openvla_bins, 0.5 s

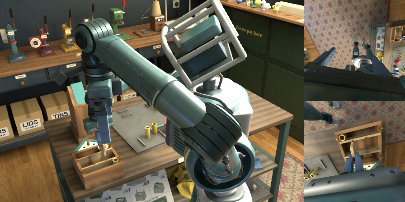R -211 173 1360, 5 88 47, -88 26 -39, 7. L -105 51 756, 5 88 48, -9 -47 88, 110. Base. Camera 935, -5 -88 -48

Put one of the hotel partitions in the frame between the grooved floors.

128 141 134 132 130 130 0 128 128 128 128 128 128 255 128 128 128
